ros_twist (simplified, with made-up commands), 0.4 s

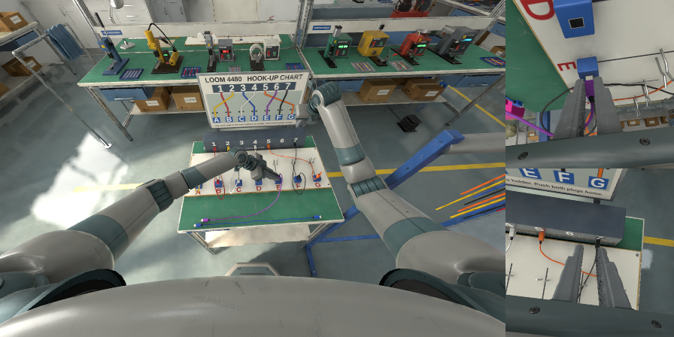R 762 -230 1063, 50 3 -87, 6 -100 0, 19. L 594 -120 862, 5 -71 -71, 100 7 0, 13. Base. Head 0 54. Camera 129 -1 1594, 58 0 -82, 0 -100 0

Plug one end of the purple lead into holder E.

right_twist: {linear: {x: -0.001, y: 0.000, z: 0.001}, angular: {x: 0.00, y: 0.00, z: 0.00}}
right_gripper: {position: 0.019}
left_twist: {linear: {x: -0.002, y: 0.001, z: -0.025}, angular: {x: 0.03, y: 0.00, z: 0.00}}
left_gripper: {position: 0.000}
cmd_vel: {linear: {x: 0.000, y: 0.000}, angular: {z: 0.000}}
head: {pan: 0.00, tilt: 0.00}
